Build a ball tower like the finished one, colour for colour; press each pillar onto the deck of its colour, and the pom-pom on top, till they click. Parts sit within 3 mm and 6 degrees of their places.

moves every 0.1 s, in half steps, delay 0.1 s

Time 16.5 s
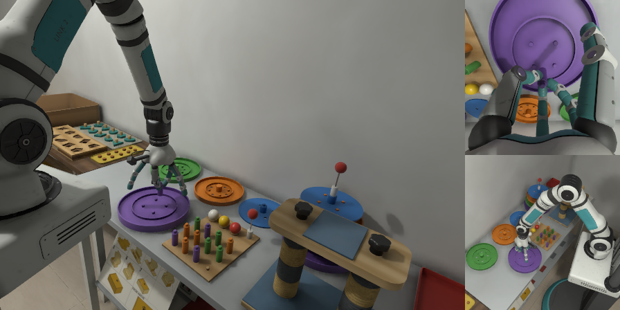C523 R447619457500600499508501600012t500487645i589471645m508512645r492512645l411471645e431470404

R488522517
R498512502
hold
hold
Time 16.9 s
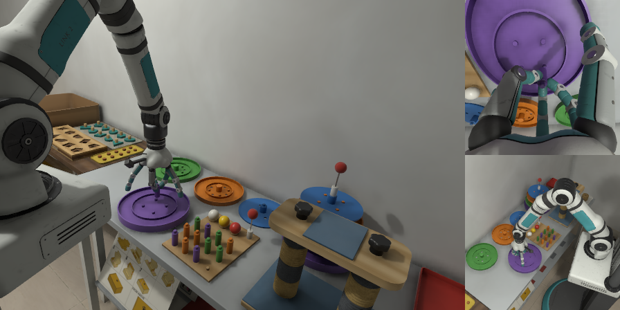C523 R445622459500600500508500600012t500487645i589471645m508512645r492512645l411471645e430473407

R500498498500502500500
hold
hold
R502498498
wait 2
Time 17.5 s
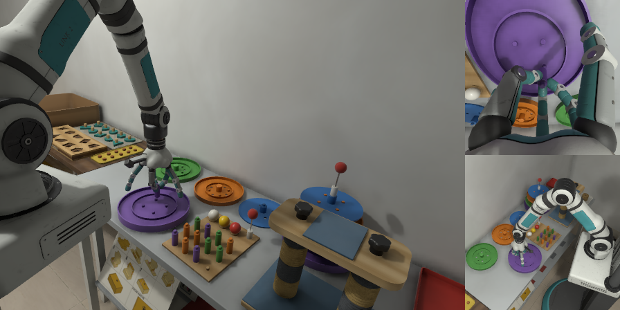C523 R445622459500600500509500600012t500487645i589471645m508512645r492512645l411471645e430473407

hold
hold
R502496496
hold
R502498498
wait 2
R496502500
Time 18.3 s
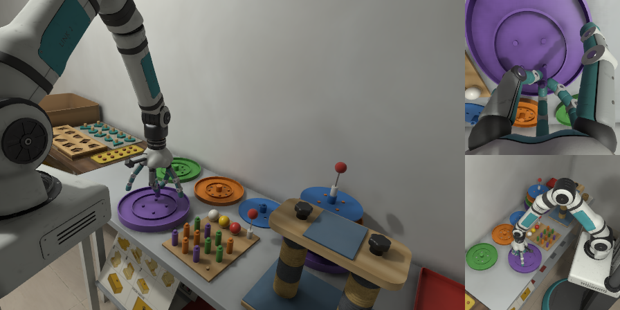C523 R445622459500600500509500600012t500487645i589471645m508512645r492512645l411471645e431473407

R494506499t500521486
R496510500
R500510500
R500512498
